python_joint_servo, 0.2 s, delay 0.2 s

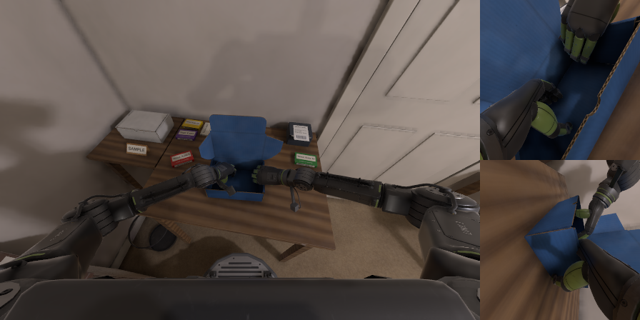R joints 52 47 -90 98 52 -13 -36, 475 -97 787, 57 9 -82, 1 99 12, 21, tips 15 29 124, 21 68 125, 4 62 125, -13 60 122, -28 60 110. L joints 40 32 -71 100 21 -53 37, 469 57 780, 9 1 -100, -83 55 -7, 57, tips 16 -11 124, 21 -83 126, 4 -83 125, -13 -83 122, -28 -85 110. Torso joints 451. Base. Head 0 52. Camera 92 1 1413, 62 0 -79, 0 -100 0
right.servo_j([0.904, 0.817, -1.571, 1.712, 0.910, -0.229, -0.635])
right.gripper.move(0.021)
right.move_thumb(0.015, 0.029, 0.124)
right.move_index(0.021, 0.068, 0.125)
right.move_middle(0.004, 0.062, 0.125)
right.move_ring(-0.013, 0.060, 0.122)
right.move_little(-0.028, 0.060, 0.110)
left.servo_j([0.695, 0.564, -1.238, 1.744, 0.375, -0.927, 0.649])
left.gripper.move(0.057)
left.move_thumb(0.016, -0.011, 0.124)
left.move_index(0.021, -0.083, 0.126)
left.move_middle(0.004, -0.083, 0.125)
left.move_ring(-0.013, -0.083, 0.122)
left.move_little(-0.028, -0.085, 0.110)
torso.move(0.451)
base.move(0.000, 0.000, 0.000)
head.move(-0.001, 0.909)

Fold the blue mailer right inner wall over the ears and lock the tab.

right.servo_j([0.874, 0.813, -1.555, 1.694, 0.874, -0.218, -0.639])
right.gripper.move(0.000)
right.move_thumb(0.019, 0.065, 0.109)
right.move_index(0.020, 0.050, 0.119)
right.move_middle(0.005, 0.053, 0.121)
right.move_ring(-0.012, 0.055, 0.120)
right.move_little(-0.028, 0.062, 0.110)
left.servo_j([0.658, 0.563, -1.239, 1.719, 0.321, -0.877, 0.671])
left.gripper.move(0.042)
left.move_thumb(0.022, -0.019, 0.124)
left.move_ring(-0.013, -0.084, 0.122)
